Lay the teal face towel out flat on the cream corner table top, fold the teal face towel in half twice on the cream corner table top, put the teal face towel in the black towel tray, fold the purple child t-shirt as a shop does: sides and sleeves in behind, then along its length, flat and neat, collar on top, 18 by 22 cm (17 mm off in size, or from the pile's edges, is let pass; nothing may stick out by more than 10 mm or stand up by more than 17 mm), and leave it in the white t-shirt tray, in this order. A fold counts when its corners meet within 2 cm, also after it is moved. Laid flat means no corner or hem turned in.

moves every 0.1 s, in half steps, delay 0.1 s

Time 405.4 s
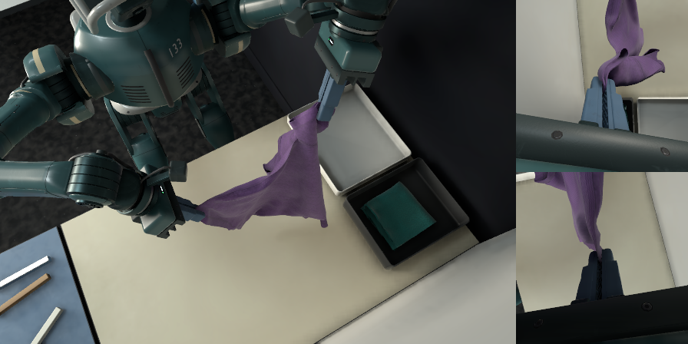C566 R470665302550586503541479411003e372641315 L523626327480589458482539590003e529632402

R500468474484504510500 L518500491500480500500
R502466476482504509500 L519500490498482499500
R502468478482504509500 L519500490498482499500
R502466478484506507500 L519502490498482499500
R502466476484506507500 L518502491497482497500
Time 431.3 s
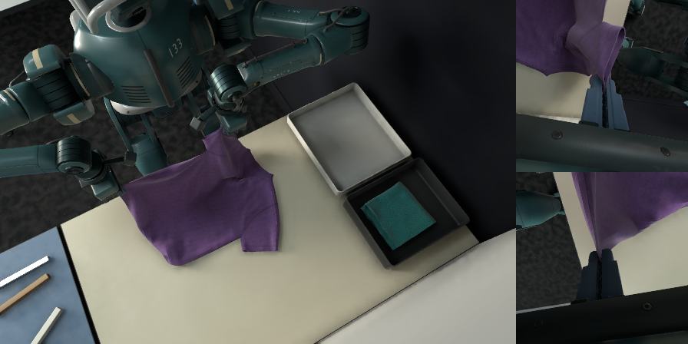C566 R408723336507600503550499414003e331657324 L475713373487599508452487587003e547661405

hold
L500500500
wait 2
R508498491 L506498492
R517494480499500502500 L514494483498500499500
R525492469 L521490471496498499500e502492510
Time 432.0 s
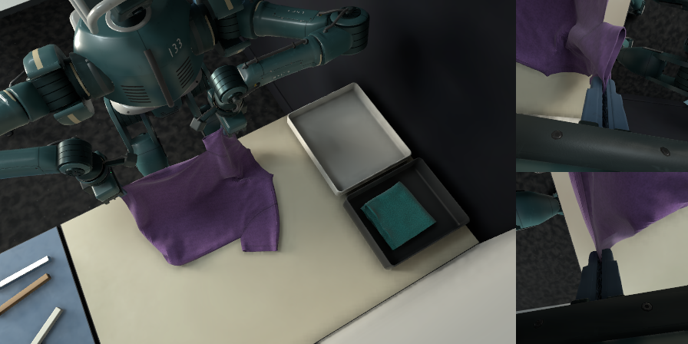C566 R409723334507600503550499413003e331657324 L475713372487599508452487587003e547661405

R532490461497500500500 L526486465493498499500
R536488457 L529484462491500498500
R537486455497498497500 L529484462493500496500
R536484457497498497500e530482489 L529484462494498498500
R534484458496500499500e532480490 L529482462491498498500
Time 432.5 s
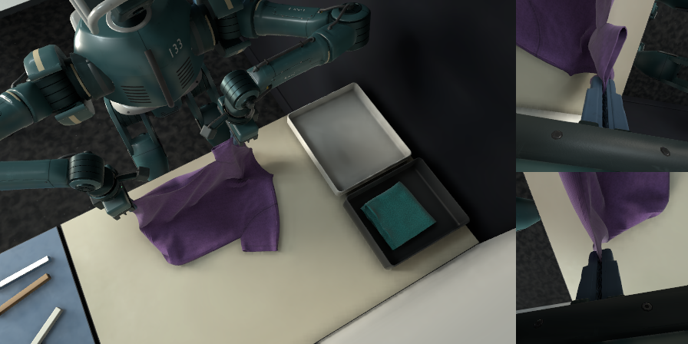C566 R419720323507600501551497414003e339654320 L483709362489599502451493587003e548660407

R536484457494500498500e532486490 L532482461491498498500
R536484460494500498500e530488491 L532482461491498498500
R536482460495498496500e530488491 L530480460491498498500
R536478460495498496500 L530478460491498498500
R534478458494500498500 L532478461491498498500
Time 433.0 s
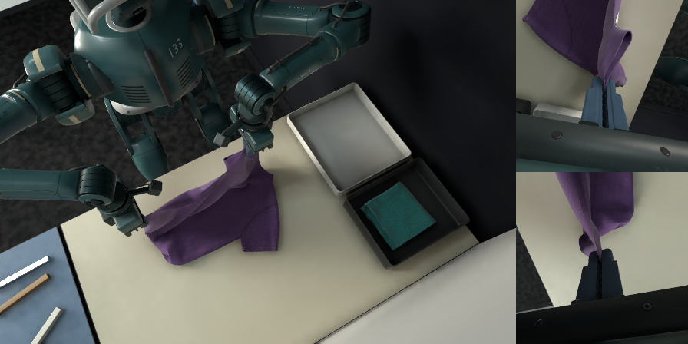C566 R429715312510599497552492415003e348649317 L492703351491599494450500586003e548660408

R534480458494500498500 L532478461491498498500
R536476460494498498500 L532476461491498498500
R536474462493498496500 L532476461493498499500
R536474462493500496500 L532474461493498499500
R535474461493500496500 L532472461490498500500e496488499
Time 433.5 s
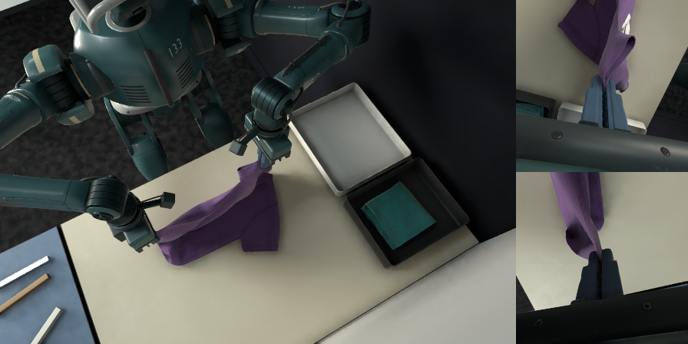C566 R438708301512599491552486416003e357647315 L500697340492599487448507585003e547659408

R533474463491498495500 L532472461488498498500
R536472462491498495500e528486500 L533470463491498498500
R536472462491498495500e530484501 L533472463491498498500
R535470464491498495500 L532472461488498498500
R533470463491500495500 L531470463488498498500
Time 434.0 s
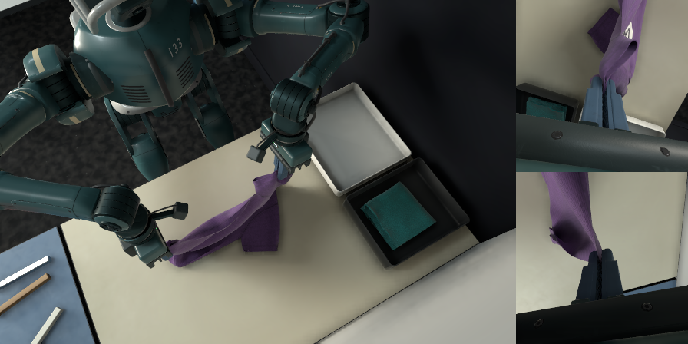C566 R448700290516597484553478418003e365644314 L510689330493597478447515583003e546656406

R533470463491500495500 L531470463490498497500
R535470461491498495500 L533470463490498497500
R536470462489498494500 L533468463490498497500
R535470464488500495500 L531468463488498495500
R533468463487500494500 L531468463488498495500
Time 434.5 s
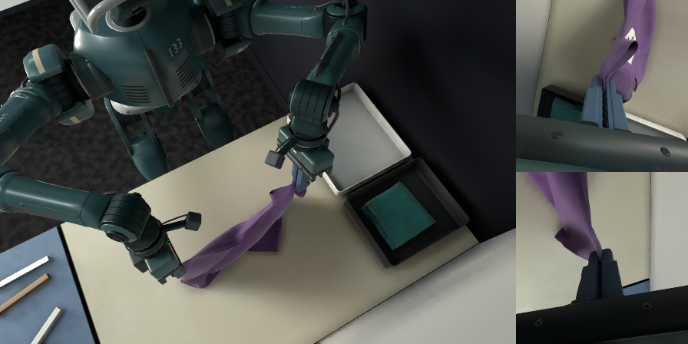C566 R458692280520595476552469421003e373643314 L519681319496595469446524581003e544655403

R533468463488498493500 L532468464488498495500
R533468463488498493500 L532468464488498495500e489486491
R533466463487500494500 L532466464488498495500e488484493
R534466466487500494500 L531464466487498494500
R534464466487498494500 L532464467487498494500
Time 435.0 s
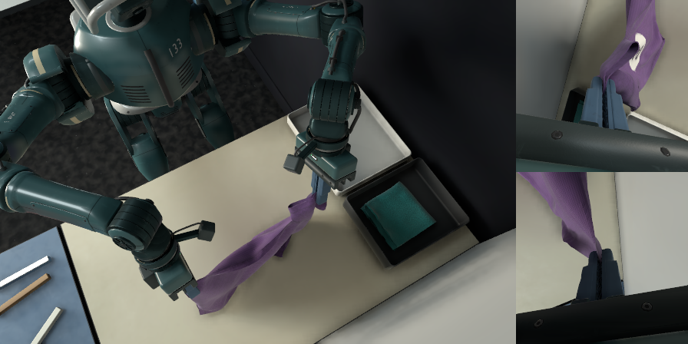C566 R467683269526590465551457425003e382641315 L527672309500591459446535576003e541651400

R532462467487498494500 L530462467485498496500
R531460469485500493500 L528460469485498496500
R531458469485500493500 L529456472487500494500
R529454472487500494500 L527454473487500494500
R527454473488500493500 L527454473485498496500
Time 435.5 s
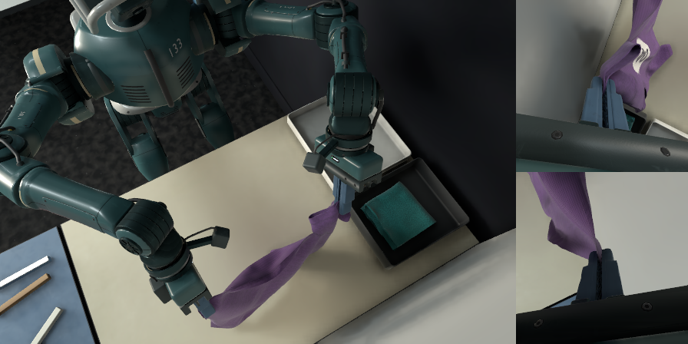C566 R476672260531583454548445432003e391640317 L535661301505585448447547571003e538649397

R526452475488498493500 L526454475485498496500
R526452475487498494500 L526452478485498496500
R525450476487500494500 L524450481487498494500
R522450479487500494500 L522450482488500495500
R518460484489500494500 L517460483490500497500
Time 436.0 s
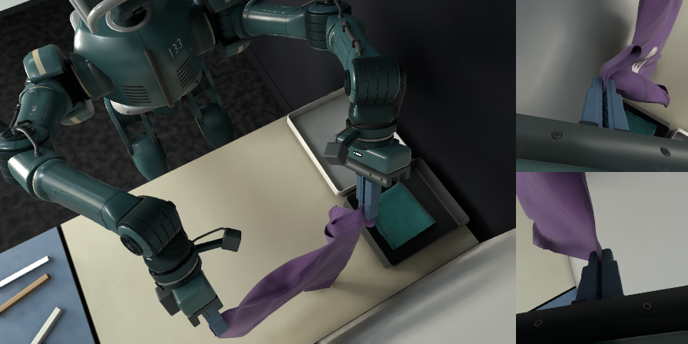C566 R483659254536576446545435439003e401639320 L543648295509578437448557564003e533645393

R512472489491500495500 L512472489491500498500
R505484494 L507484495
hold
L500500500498498499500
hold
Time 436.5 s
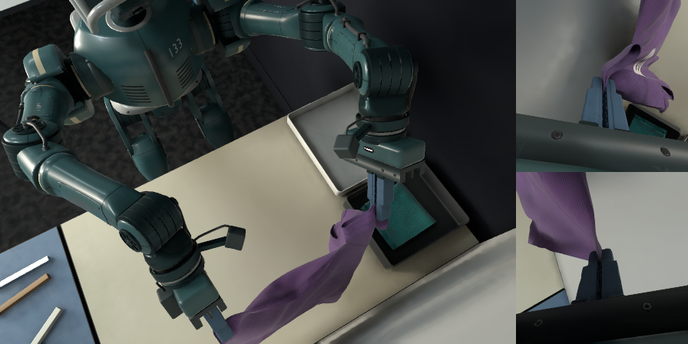C566 R485653252538572442544431443003e405639322 L545642292510574434449561561003e529643391

L500500500500500500500
hold
hold
hold
hold
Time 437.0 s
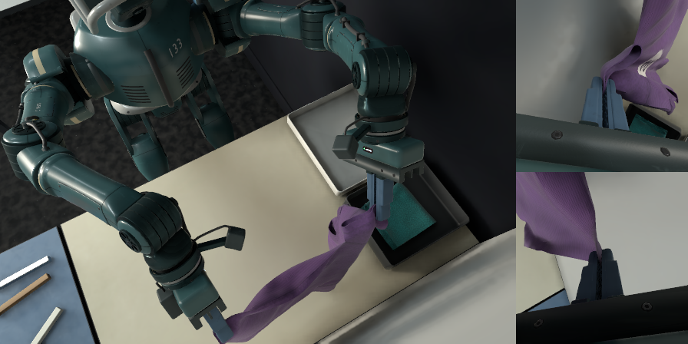C566 R485653252538572442544431443003e405639322 L545643292510574434449561561003e530643391

hold
hold
hold
hold
hold
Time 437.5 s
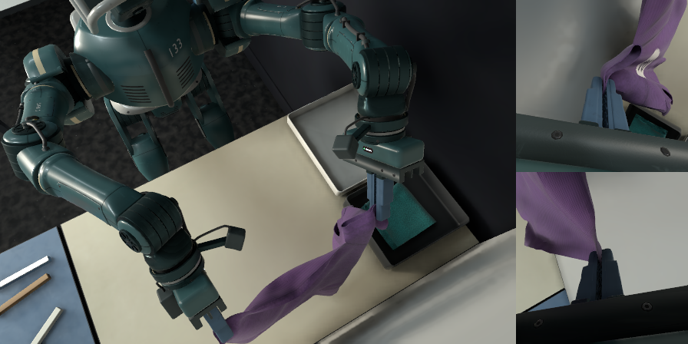C566 R485653252538572442544431443003e405639322 L545643292510574434449561561003e530643391

hold
hold
hold
hold
hold
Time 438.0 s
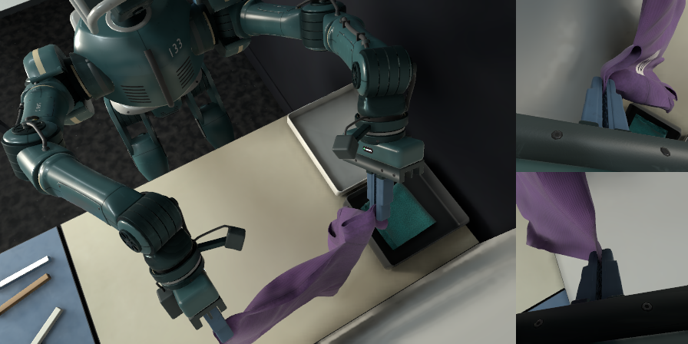C566 R485653252538572442544431443003e405639322 L545643292510574434449561561003e530643391

hold
hold
hold
hold
hold
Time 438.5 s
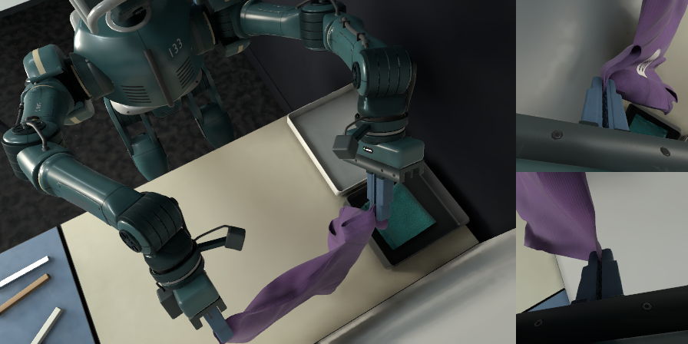C566 R485653252538572442544431443003e405639322 L545643292510574434449561561003e530643391

hold
hold
hold
hold
hold
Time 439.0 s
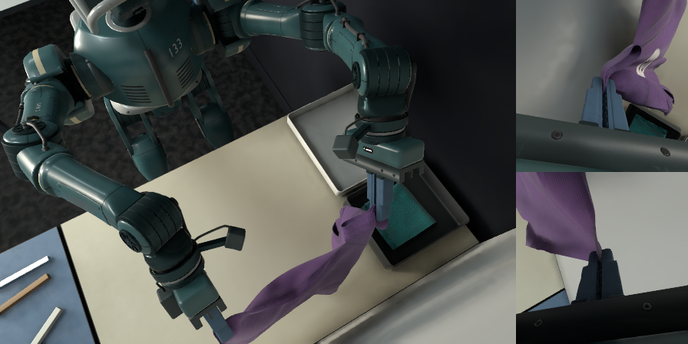C566 R485653252538572442544431443003e405639322 L545643292510574434449561561003e530643391

hold
hold
hold
hold
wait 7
R507496504498500499500 L507500504499500502500
